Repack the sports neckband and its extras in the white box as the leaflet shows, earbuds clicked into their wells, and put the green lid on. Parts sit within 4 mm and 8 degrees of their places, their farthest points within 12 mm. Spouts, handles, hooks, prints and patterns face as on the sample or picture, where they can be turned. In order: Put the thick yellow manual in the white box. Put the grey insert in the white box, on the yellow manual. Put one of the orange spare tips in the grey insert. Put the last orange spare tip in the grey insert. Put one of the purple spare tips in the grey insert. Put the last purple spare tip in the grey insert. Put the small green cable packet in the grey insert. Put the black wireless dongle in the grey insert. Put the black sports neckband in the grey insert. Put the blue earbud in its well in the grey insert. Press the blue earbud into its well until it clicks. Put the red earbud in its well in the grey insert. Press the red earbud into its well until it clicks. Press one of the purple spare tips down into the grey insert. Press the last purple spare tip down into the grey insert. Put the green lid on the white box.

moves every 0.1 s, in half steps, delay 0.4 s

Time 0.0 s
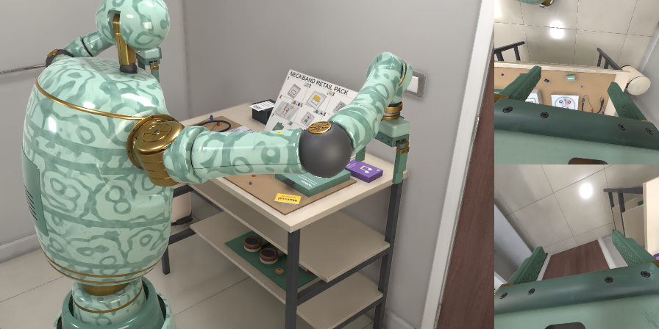C527 R572638510500600501451499587110e533597452 L420642667499600499451501587110e358617650

hold
R497492499 L499492498e498488501
R497476499e494476501 L497478499e494470497
R496458497502500499500e489458501 L496462497e491454496
R496448497e488448502 L496450497501500497500e492442498
R499452498e489448506 L499450498e495444498
R503458501e491454509 L503456501500500500500e498450501
R503470501e495466507 L501468502e501464502
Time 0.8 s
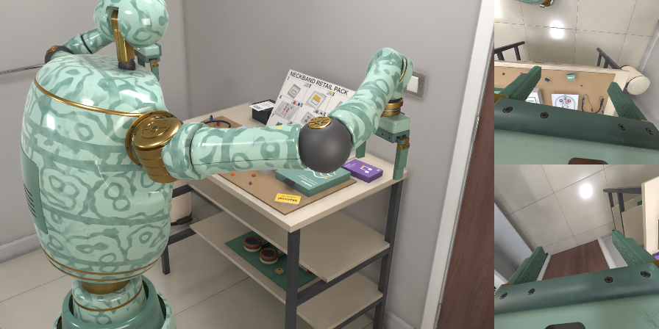C527 R572635510500600501450499587110e532595452 L420638667499600499451500587110e357615650

L500486500
R500500500498500501500
hold
hold
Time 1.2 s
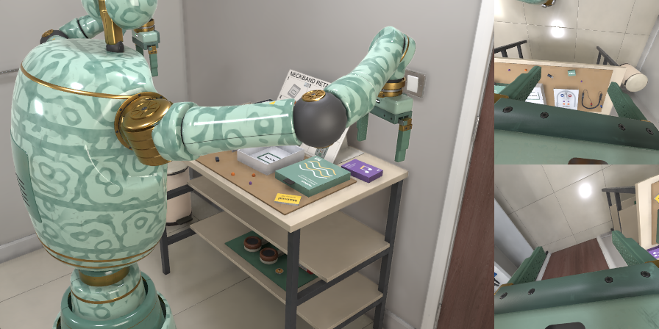C527 R572625510500600501450499587110e530584453 L420628667500600499451501587110e356603650

L497498499500500500500
hold
B501501500
B504504501
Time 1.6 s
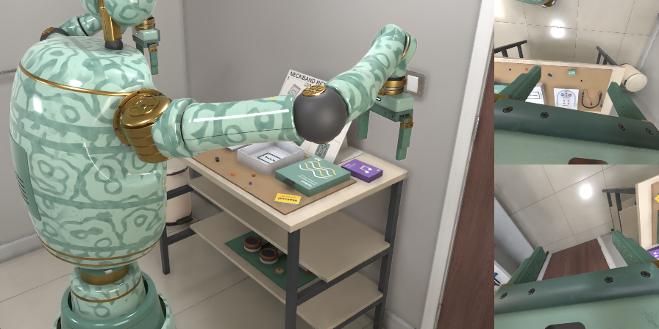C527 R572625510499600501451499587110e530582454 L420628667500600499451501587110e356601650

B507508503
B510511504
B512513505
B515516505
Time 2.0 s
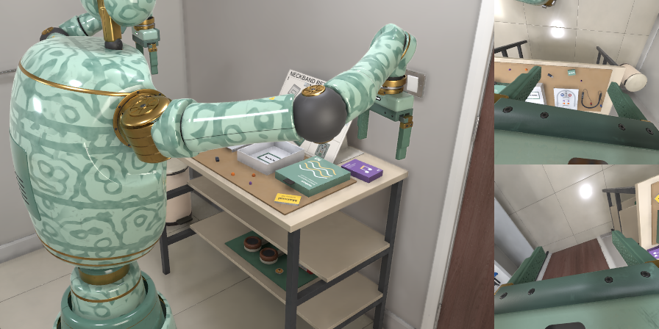C527 R572624510499600501450499587110e530582454 L420628668500600499451501587110e356601650

B518519506
L501500502 B520522507
B522524508
B523526509
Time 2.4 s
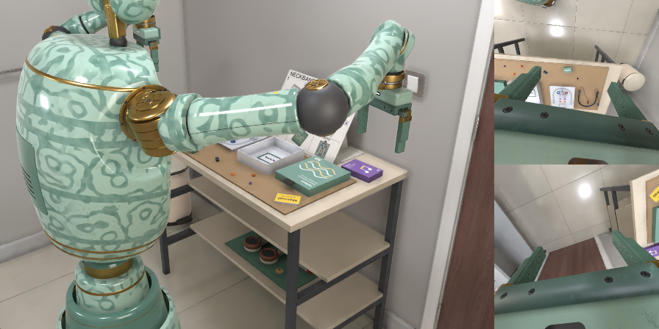C527 R574624519499600501449499586110e532582461 L419628674500600499450501586110e356601655

B525528510
B526529510
B527530510
B528531510
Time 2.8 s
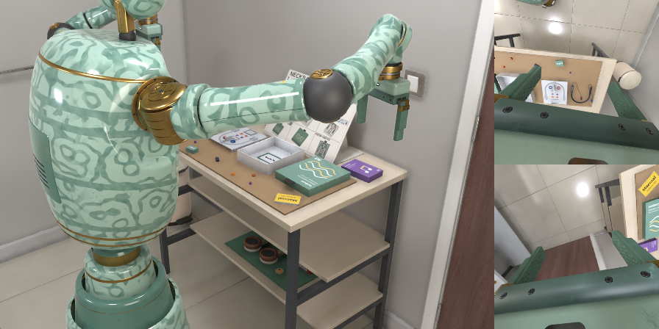C527 R576624535499600501447499585110e536582476 L419628688500600499448501585110e356601666

B528531510
B528531510
B528531510
B528530510
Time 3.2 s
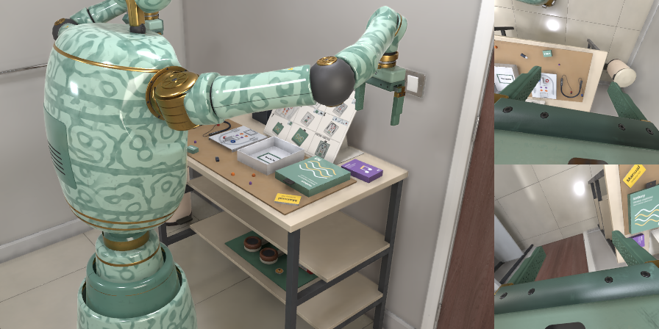C527 R580624557499600501445499583110e541582496 L418628705500600499445501584110e356601681

B527529510
B525528510
B524527509
B522525508
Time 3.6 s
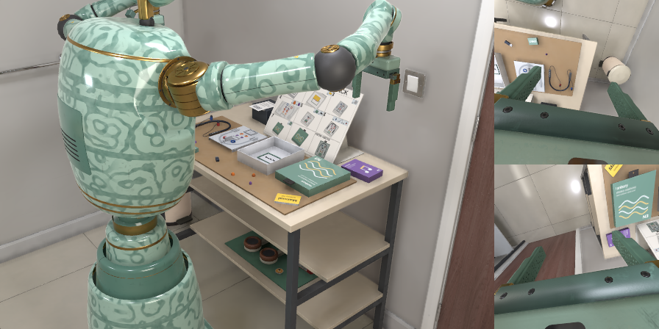C527 R582624581499600501442499582110e545582518 L416628723500600499443501582110e355601698

B521522507
B518520507
B516517506
B513514505
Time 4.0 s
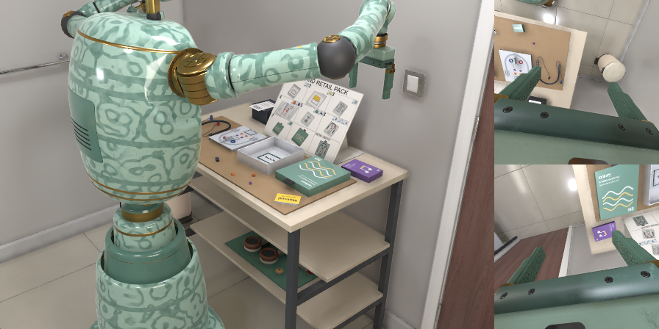C527 R584624604499600500440499580110e549582542 L413628741500600499440501580110e353601715

B511511504
B508509503
B505506501
hold
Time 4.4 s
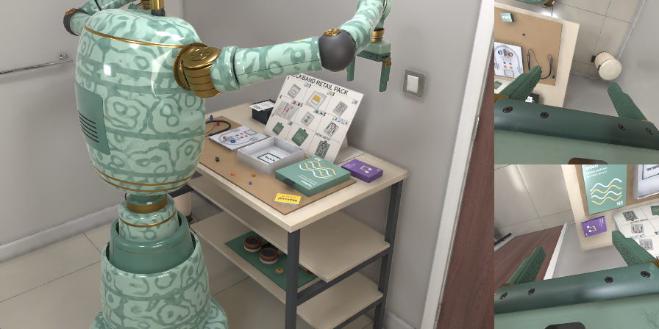C527 R585624616499600500439499579110e551582553 L412628750500600499439501579110e352601723

hold
hold
hold
hold
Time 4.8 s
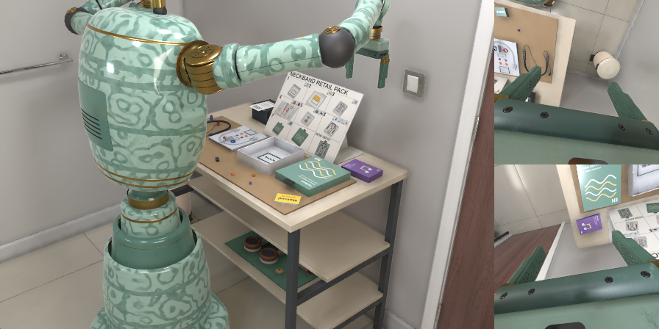C527 R585624621499600500438499578110e552582559 L411628754500600499438501579110e351601728

hold
hold
R505500507500506500478
R510500516500512500460
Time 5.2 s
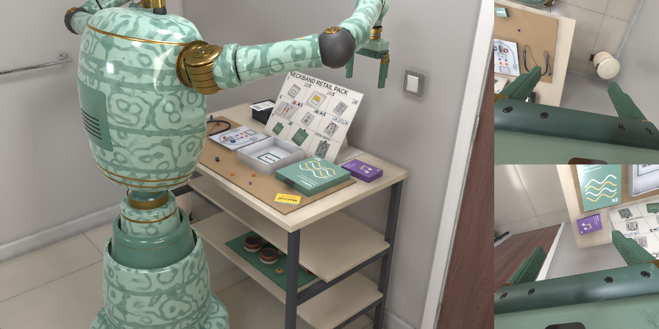C527 R585624621499600500438499578110e552582559 L411628754500600499438501579110e351601727

R513510525500522500465
R511524532499532498491
R496548525499538498500
R477570512502540499500
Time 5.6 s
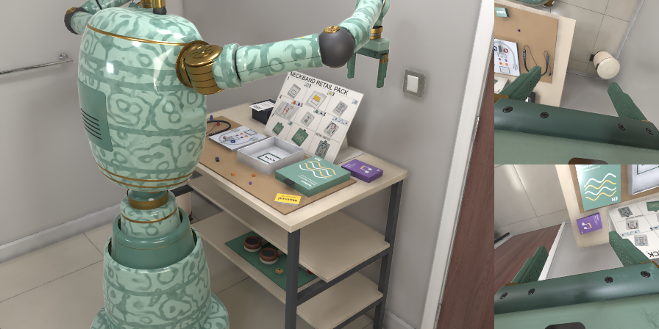C527 R586624622499600500440499580086e552582560 L411628754500600499438501579110e351601727

R455586492502542499500
R434590476501542497500
R406594457500542500500
R383594439500542500500
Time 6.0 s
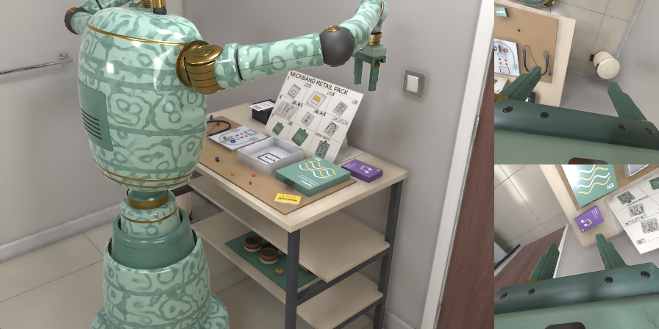C527 R585635628499600500465500594062e553585564 L411628754500600499438501579110e351601727

R359596418500542500500
R342596405501540502500
R349594409501534502500
R370594419501528502500
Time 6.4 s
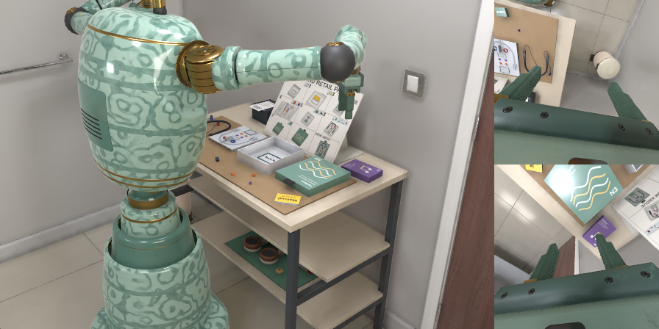C527 R567655620501600500497500600062e551591550 L411628754500600499438501579110e351601727

R416594447501518502500
R459594474
R486594490
R497588497e512530530
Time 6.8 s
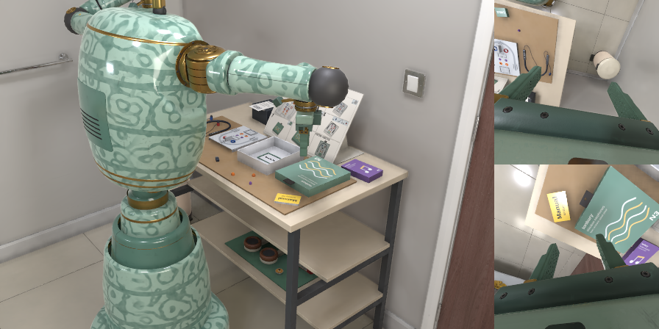C527 R538673603501600500521500598062e546598536 L411627754500600499438501579110e351601727

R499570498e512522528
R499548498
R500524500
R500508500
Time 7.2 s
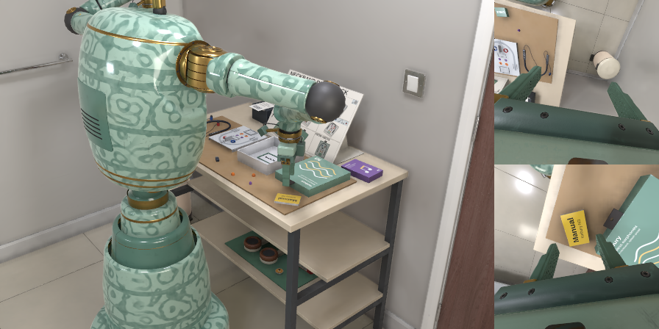C527 R530693598500600500526500596062e544606534 L411628754500600499438501579110e351601727

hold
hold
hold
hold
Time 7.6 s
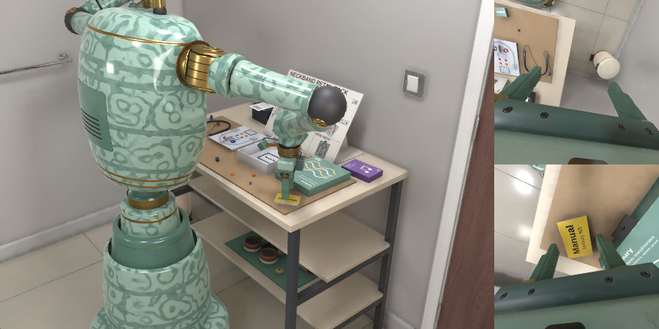C527 R530702598500600500526500596062e546610538 L411628754500600499438501579110e351601727

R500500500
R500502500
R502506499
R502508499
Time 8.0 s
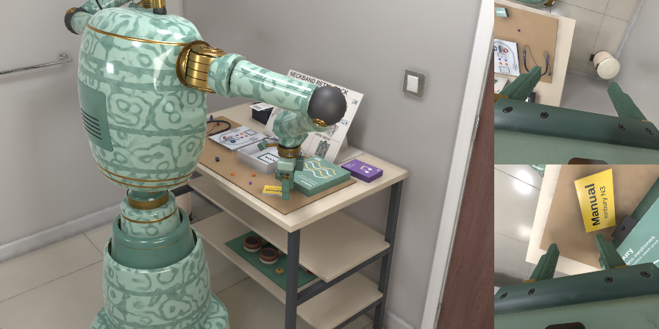C527 R530702598500600500526500596062e546610538 L411628754500600499438501579110e351601727

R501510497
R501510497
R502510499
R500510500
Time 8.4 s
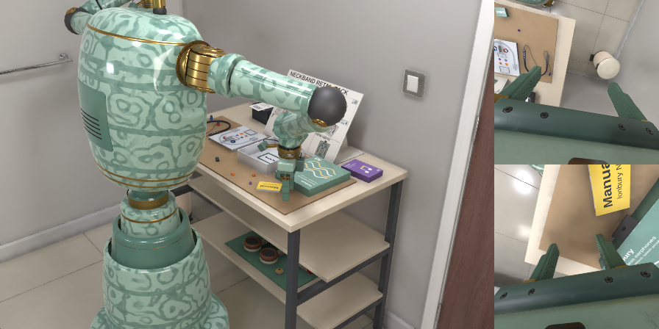C527 R530703598500600500526500596062e546611539 L411628754500600499438501579110e351601727

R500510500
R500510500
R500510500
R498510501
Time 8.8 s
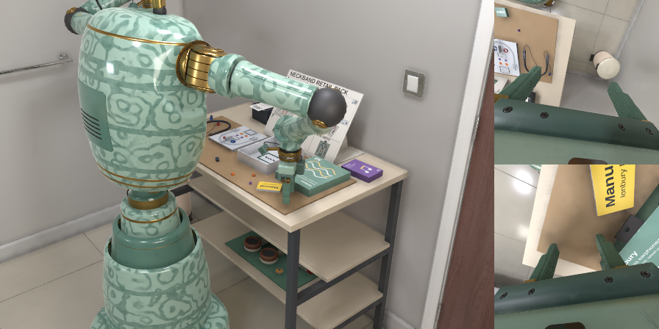C527 R531706597500600500526500596062e546612539 L411628754500600499438501579110e351601727

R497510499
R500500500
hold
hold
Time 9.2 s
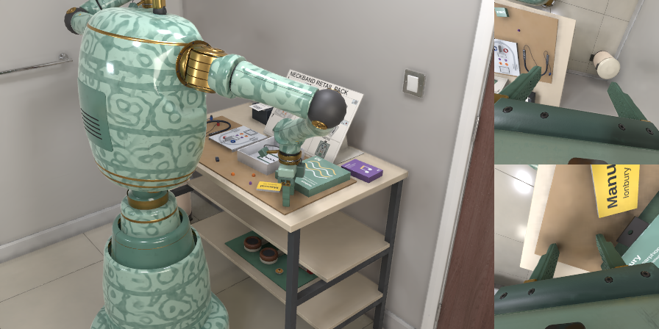C527 R531708597500600500526500596062e546613540 L411628754500600499438501579110e351601727

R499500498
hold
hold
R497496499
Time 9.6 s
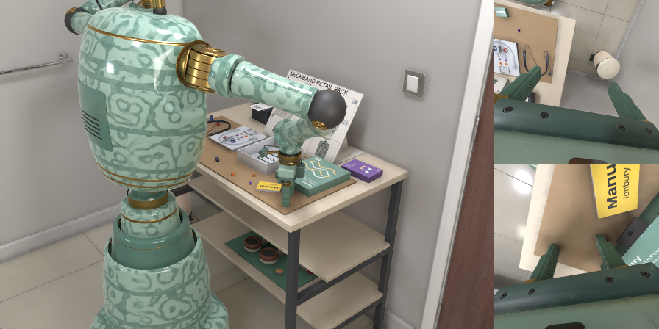C527 R531708598500600500526500596062e547613540 L411628754500600499438501579110e351601727

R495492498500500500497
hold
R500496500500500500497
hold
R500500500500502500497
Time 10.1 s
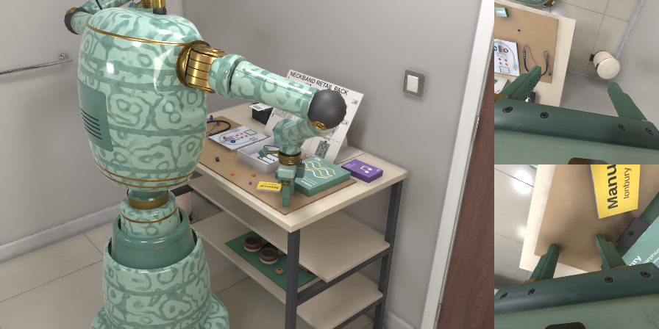C527 R530708597500600500526500596062e546613540 L411628754500600499438501579110e351601727

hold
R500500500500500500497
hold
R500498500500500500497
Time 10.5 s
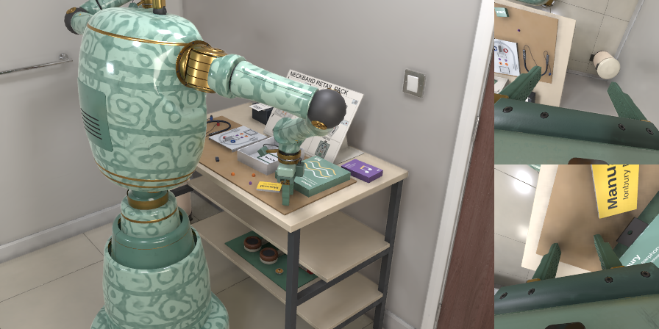C527 R530707597500600500527500596053e546613540 L411628754500600499438501579110e351601727

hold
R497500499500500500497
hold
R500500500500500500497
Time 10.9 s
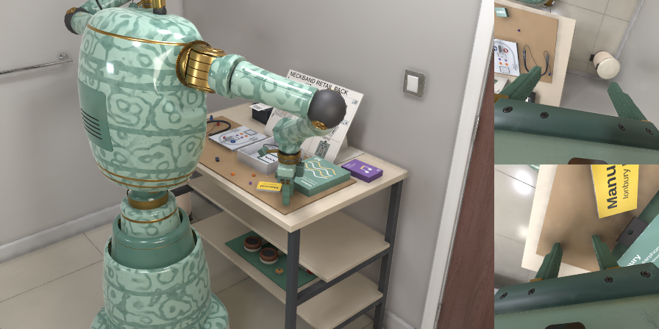C527 R530707597500600500527500596050e546613540 L411628754500600499438501579110e351601727

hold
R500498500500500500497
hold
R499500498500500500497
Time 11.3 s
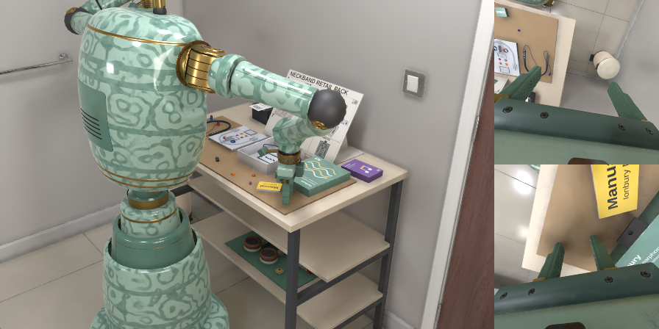C527 R530707597500600500527500596041e546613540 L411628754500600499438501579110e351601727

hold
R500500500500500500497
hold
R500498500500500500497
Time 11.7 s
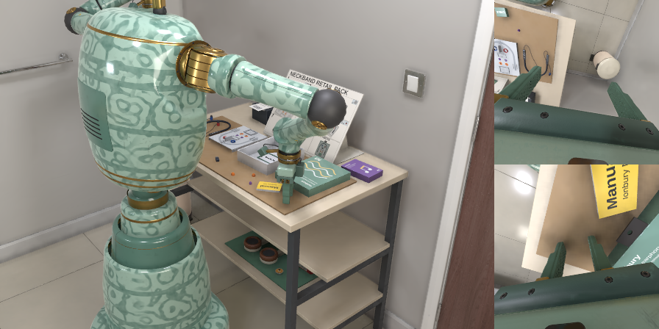C527 R530707597500600500527500596038e546613540 L411628754500600499438501579110e351601727

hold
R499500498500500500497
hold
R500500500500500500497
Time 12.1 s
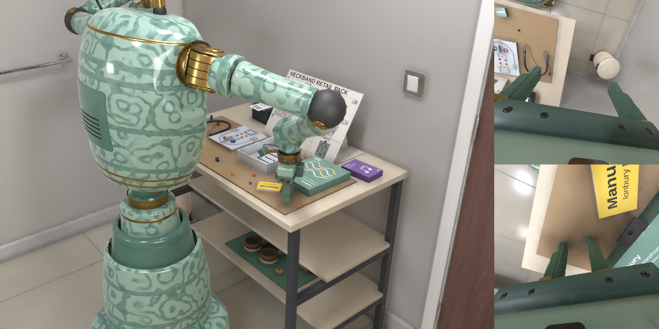C527 R530707597500600500527500596029e546613540 L411628754500600499438501579110e351601727

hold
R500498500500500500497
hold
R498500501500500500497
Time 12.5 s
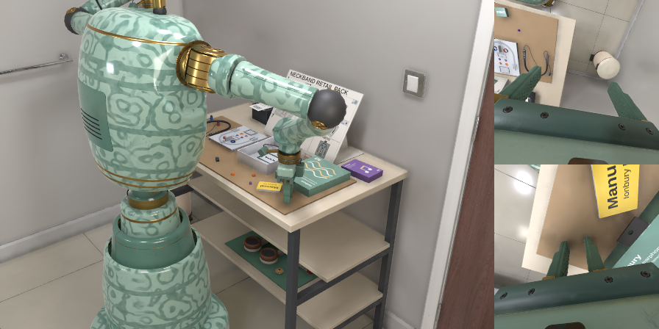C527 R530707597500600500527500596023e546613540 L411628754500600499438501579110e351601727

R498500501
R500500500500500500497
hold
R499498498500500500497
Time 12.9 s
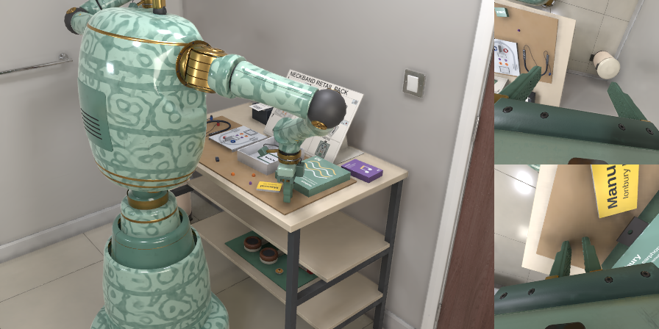C527 R530707597500600500527500596017e546613540 L411628754500600499438501579110e351601727

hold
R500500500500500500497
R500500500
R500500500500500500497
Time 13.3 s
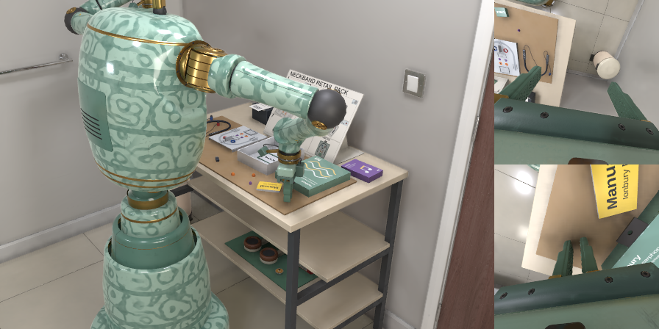C527 R530707597500600500527500596014e546613540 L411628754500600499438501579110e351601727

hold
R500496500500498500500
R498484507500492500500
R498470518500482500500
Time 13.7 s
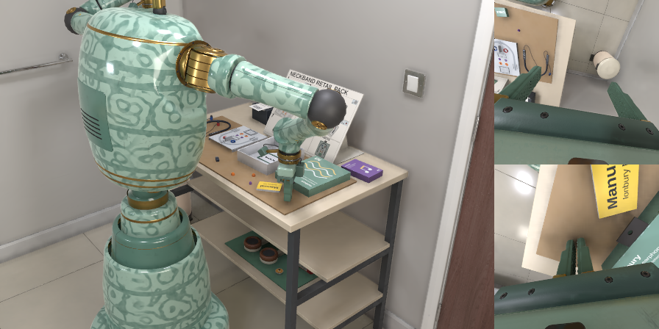C527 R530707597500600500527500596005e546613540 L411628754500600499438501579110e351601727

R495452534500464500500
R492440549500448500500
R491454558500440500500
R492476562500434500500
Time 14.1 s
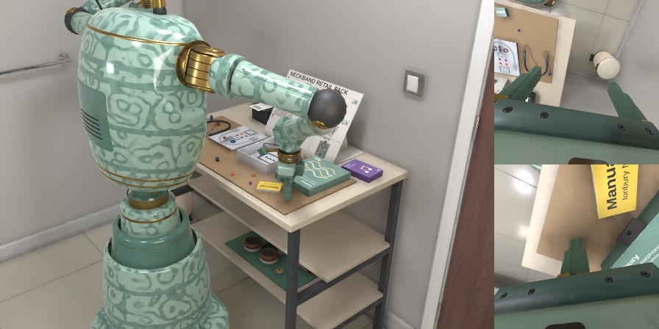C527 R530706598500600500525500597000e546612540 L411628754500600499438501579110e351601727

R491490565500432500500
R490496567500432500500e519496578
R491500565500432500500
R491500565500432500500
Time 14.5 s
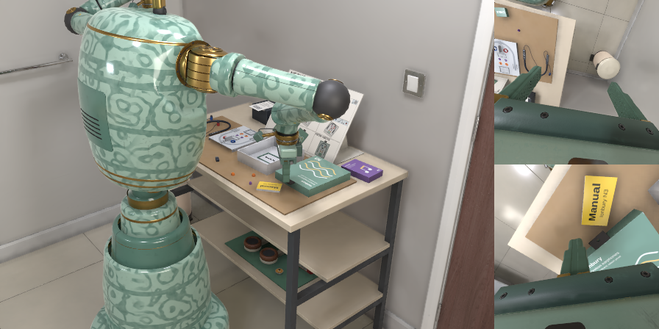C527 R529696608500600500489500599000e550609547 L411628754500600499438501579110e351601727

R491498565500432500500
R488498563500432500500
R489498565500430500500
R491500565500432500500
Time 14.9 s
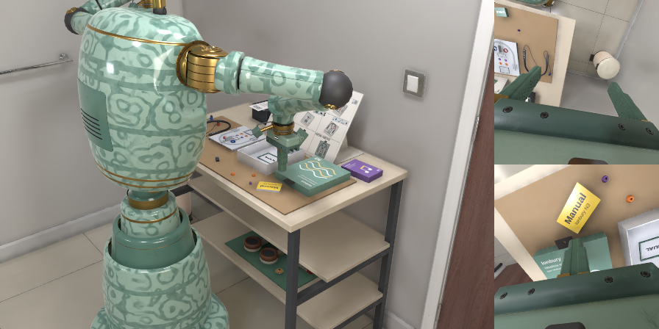C527 R527695622500600500442500581000e554609563 L411628754500600499438501579110e351601727

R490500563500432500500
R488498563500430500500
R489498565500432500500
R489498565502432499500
